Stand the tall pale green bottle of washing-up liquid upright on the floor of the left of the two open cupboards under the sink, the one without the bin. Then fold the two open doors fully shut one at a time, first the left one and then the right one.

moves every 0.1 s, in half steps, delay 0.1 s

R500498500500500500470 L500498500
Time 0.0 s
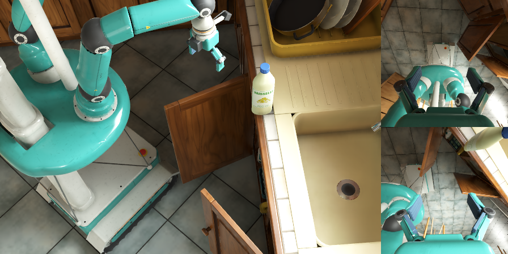C558 R483781484500600500574500433096e413729467 L424770579500600500574500433096e357737570

R502500499504502494500
R508504498508506485500
R513506498511510477500
R516508501513512473500
R518508500514512470500
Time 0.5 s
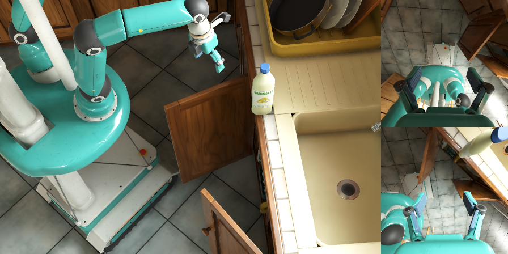C558 R485783484513599506570495429074e409728465 L424770579500600500574500433096e358737570

R520508499513512469500
R518508500513512469500
R518508500514514470500
R520508499514514470500
R520508499513512469500
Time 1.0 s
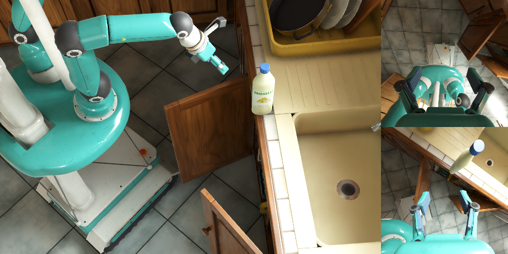C558 R491786484542590515558487420066e397726463 L424770579500600500574500433096e358737570

R518508500513514469500
R517506498511514470500
R517504498512514471500
R517506498514514470500
R517506498513514469500
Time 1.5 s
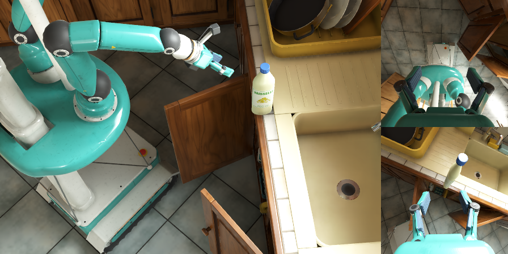C558 R496789484567572518542483411066e389726464 L424770579500600500574500433096e358737570

R517504498511514470500
R518504495511514470500
R517504494514514470500
R520500490516510469500
R521498489517506471500
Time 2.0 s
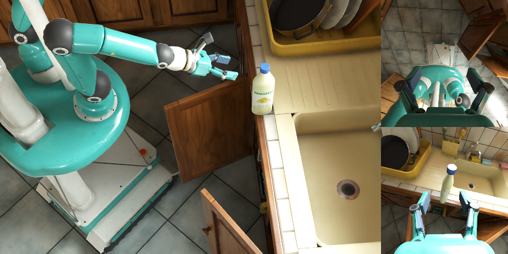C558 R501791483587547515525485404066e389725465 L424770579500600500574500433096e358737570

R523492484518498478500
R523486479519490488500
R521484480518488500500
R518482482512488510500
R512486485505492513500
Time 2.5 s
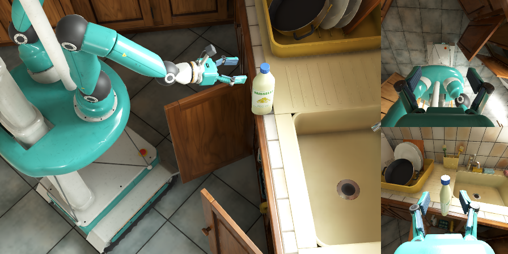C558 R507788478590533526529498404066e397725468 L424770579500600500574500433096e357737570

R506492490
hold
hold
hold
hold
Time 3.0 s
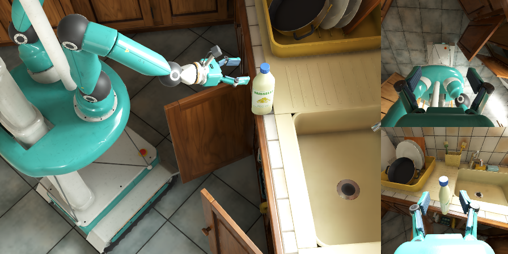C558 R509787477588537529531500405066e398725468 L424770579500600500574500433096e358737570

R497494499
hold
hold
hold
R530510510
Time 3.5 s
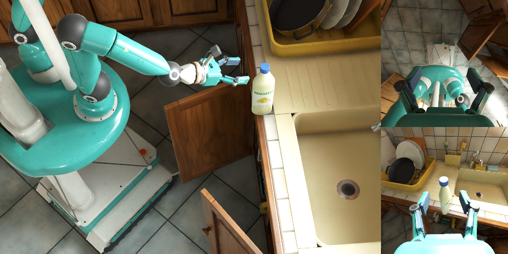C558 R508787477588537529531500405066e398725468 L424770579500600500574500433096e358737570

R559522519
R570528523 L502498499
R565524521
R551516517
R538512512
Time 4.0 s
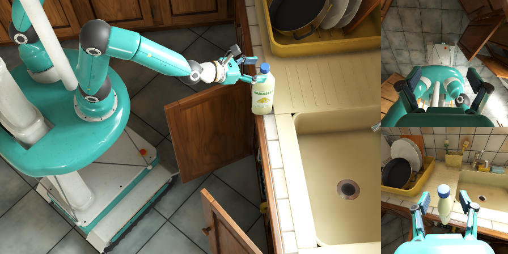C558 R524793482588538529531500405066e412729465 L424770579500600500574500433096e357737570

R521506505
R505500502
hold
hold
R499498498500500500460
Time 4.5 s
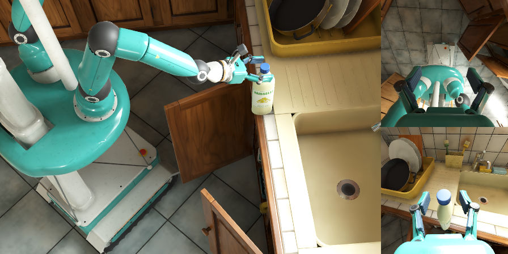C558 R528794483588537529531500405066e418731465 L424770579500600500574500433096e357737570

R500498500500500500460
R500496500500500500460
R499496498500500500460
R499498498500500500460
R500498500500500500461
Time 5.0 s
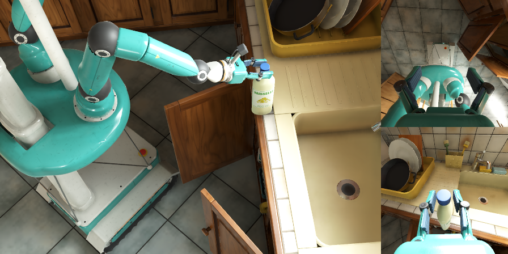C558 R528794483588537529531500405032e418731465 L424770579500600500574500433096e358737570

R500498500
hold
R499496498
R495482498
R487468497
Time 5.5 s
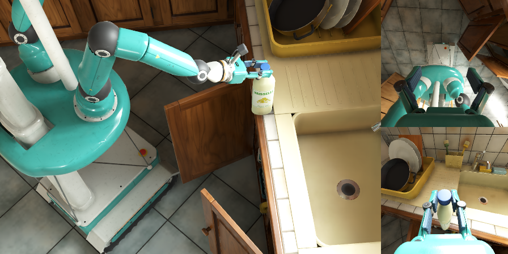C558 R528794483588538529531500405028e418731465 L424770579500600500574500433096e357737570

R465466498
R442476496
R434488493
R434496493
R439500495
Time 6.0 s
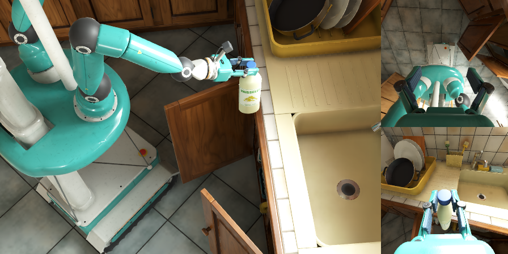C558 R515790482588538529531500405028e406727466 L424770579500600500574500433096e358737570

R449500497
R470496499
hold
hold
hold
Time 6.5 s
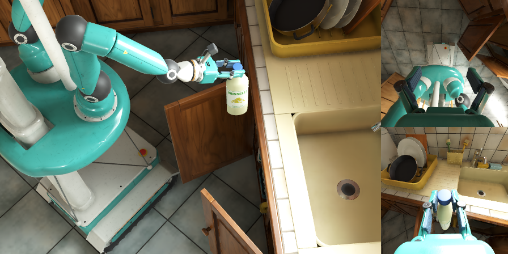C558 R506790482588538529531500405028e397725467 L424770579500600500574500433096e358737570

hold
R497498499 L497500499
R499506498e500510500 L499508498e500510500
R499514498e498520501 L499516498e500520500
R498518501e498526501 L500522500e500526500
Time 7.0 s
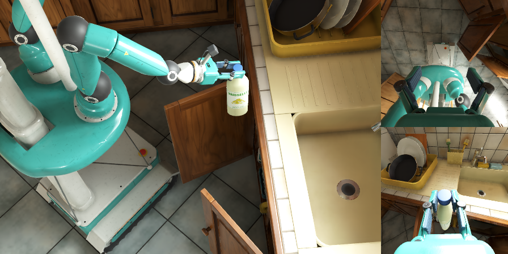C558 R506792481588538529531500405028e398726467 L424772579500600500574500433096e357738570

R498522501e498530501 L498526501e500530500
R497532499e500536500 L497532499e500536500
R499538498e503540501 L497540499e498538501
R499544498e504540500 L500546500e496538502
R497542499e504540500 L500544500e496538502
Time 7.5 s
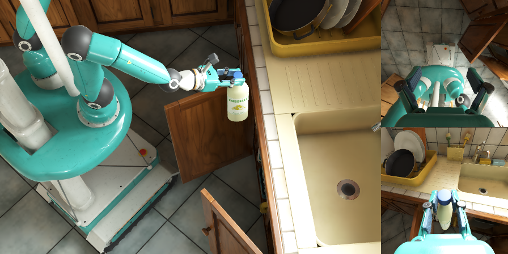C558 R506802481588538529531500405028e398735467 L424782579500600500574500433096e357747570

R498540501e503540501 L497540499e498538501
R498536501e500540500 L497538499e498540501
R497534499e498540501 L500536500e500540500
R497534499e498538501 L500536500e500540500
R497534499e500540500 L497538499e498538501
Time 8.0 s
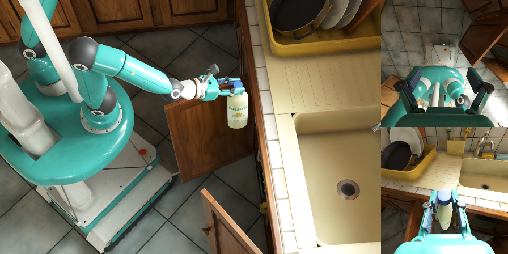C558 R506814481588538529531500405028e399746467 L424794579500600500574500433096e357758570

R498534501e498540501 L497536499e500540500
R498534501e500540500 L500536500e500540500
R499534498e500538500 L500536500e500540500
R499534498e500538500 L497534499e500540500
R498536501e500540500 L497536499e500540500
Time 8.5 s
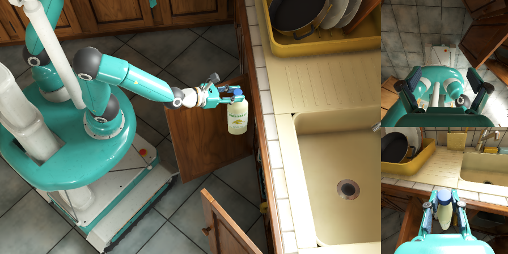C558 R506825481588538529531500405028e399757467 L424805579500600500574500433096e357769570

R498534501e500540500 L499538498e500540500
R497534499e498540501 L500536500e500540500
R499532498e498540501 L500534500e500540500
R499536498e500540500 L497538499e498538501
R498536501e500540500 L497540499e498540501
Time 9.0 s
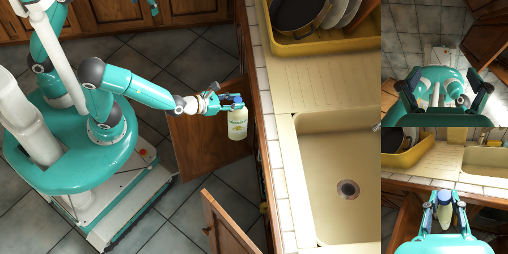C558 R506836481588538529531500405028e398768467 L424816579500600500574500433096e357780570

R498534501e498540501 L500536500e500540500
R497532499e498538501 L500534500e502540499
R499532498e498538501 L497534499e500538500
R499536498e500540500 L497538499e498538501
R498534501e500540500 L500538500e500540500
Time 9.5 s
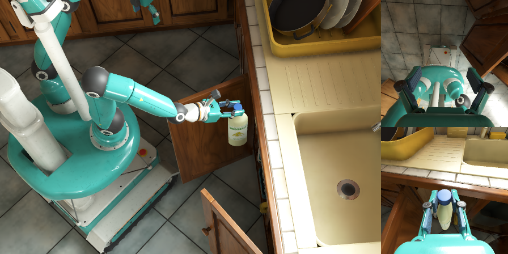C558 R506847481588538529531500405028e398780467 L424827579500600500574500433096e357791570

R498536501e500540500 L500538500e500540500
R497536499e500540500 L498538501e498540501
R497534499e498540501 L497534499e500540500
R499534498e500540500 L499536498e500540500
R500534500e500540500 L500538500e500540500
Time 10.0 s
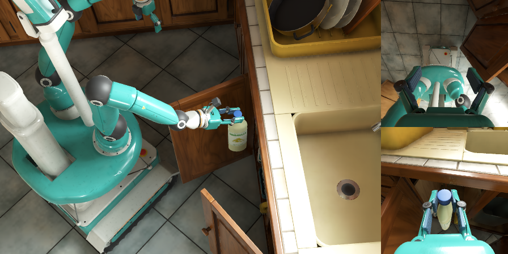C558 R506859481588538529531500405028e398791467 L424838579500600500575500433096e357802570

R500534500e500540500 L500536500e500540500
R498534501e498540501 L498536501e500540500
R497536499e500540500 L497538499e500540500
R497536499e500540500 L499538498e500540500
R497534499e498540501 L500536500e500540500
